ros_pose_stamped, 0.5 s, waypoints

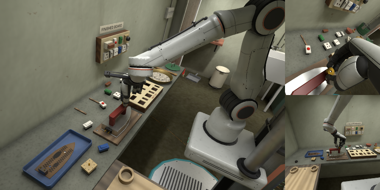R 536 126 138, 1 0 -100, 50 -87 0, 18, tips 20 47 176, 33 86 178, 9 85 177, -15 60 80, -31 59 72. Camera 256 733 642, 26 -79 -56, -89 -41 17
pose: {position: {x: 0.5361, y: 0.1264, z: 0.1381}, orientation: {x: -0.966, y: -0.257, z: -0.008, w: 0.000}}
gripper: {position: 0.0178}
thumb: {thumb_x: 0.0200, thumb_y: 0.0466, thumb_z: 0.1758}
index: {index_x: 0.0333, index_y: 0.0859, index_z: 0.1778}
middle: {middle_x: 0.0087, middle_y: 0.0855, middle_z: 0.1772}
ring: {ring_x: -0.0145, ring_y: 0.0599, ring_z: 0.0797}
little: {little_x: -0.0310, little_y: 0.0595, little_z: 0.0723}

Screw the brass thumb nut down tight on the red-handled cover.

pose: {position: {x: 0.5358, y: 0.1265, z: 0.1390}, orientation: {x: -0.993, y: -0.120, z: -0.004, w: 0.002}}
gripper: {position: 0.0032}
thumb: {thumb_x: 0.0250, thumb_y: 0.0621, thumb_z: 0.1713}
index: {index_x: 0.0324, index_y: 0.0784, index_z: 0.1752}
middle: {middle_x: 0.0084, middle_y: 0.0797, middle_z: 0.1748}
ring: {ring_x: -0.0145, ring_y: 0.0619, ring_z: 0.0787}
little: {little_x: -0.0304, little_y: 0.0594, little_z: 0.0722}
